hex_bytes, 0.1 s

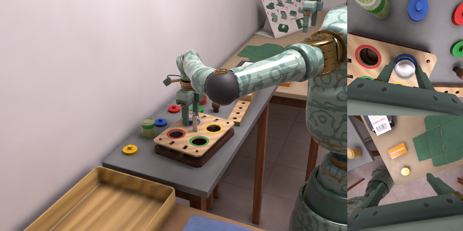R 601 481 1704, 0 100 0, 57 -1 82, 110. L 28 641 1170, -1 100 0, 57 0 82, 55. Base. Camera 705, -3 47 88, 100 5 0

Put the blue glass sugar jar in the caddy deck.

800800800800800800000800800800800800800747800800800
